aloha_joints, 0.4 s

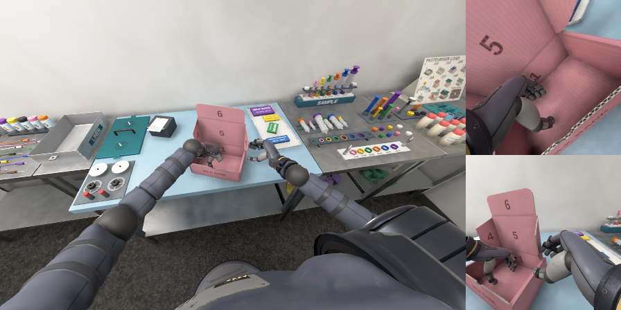R joints -12 44 -10 122 -1 -26 87, 514 -244 995, 58 54 -61, 81 -42 40, 36, tips 15 21 125, 21 72 125, 4 72 125, -13 73 122, -28 75 110. L joints 50 1 -61 60 39 -53 6, 608 -99 877, 1 -1 -100, -71 70 -1, 53, tips 15 -13 124, 21 -81 125, 4 -81 125, -12 -81 121, -28 -83 109. Torso joints 786. Base. Head -19 50. Camera 120 -26 1494, 61 -21 -76, -33 -94 0
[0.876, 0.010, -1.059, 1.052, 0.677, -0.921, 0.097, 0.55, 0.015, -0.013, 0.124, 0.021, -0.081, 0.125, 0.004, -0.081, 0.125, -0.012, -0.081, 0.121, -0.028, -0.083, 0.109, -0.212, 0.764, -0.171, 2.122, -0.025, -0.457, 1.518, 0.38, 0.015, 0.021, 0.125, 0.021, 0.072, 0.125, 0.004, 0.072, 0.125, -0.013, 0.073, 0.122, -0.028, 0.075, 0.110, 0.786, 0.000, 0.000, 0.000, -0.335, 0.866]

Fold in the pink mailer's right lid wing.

[0.863, 0.009, -1.062, 1.035, 0.673, -0.892, 0.091, 0.39, 0.017, -0.019, 0.125, 0.021, -0.081, 0.125, 0.004, -0.080, 0.125, -0.012, -0.081, 0.121, -0.028, -0.083, 0.109, -0.053, 0.460, -0.236, 2.072, -0.147, -0.648, 1.565, 0.37, 0.016, 0.021, 0.125, 0.022, 0.071, 0.125, 0.004, 0.072, 0.125, -0.013, 0.072, 0.122, -0.028, 0.075, 0.110, 0.786, 0.000, 0.000, 0.000, -0.333, 0.866]
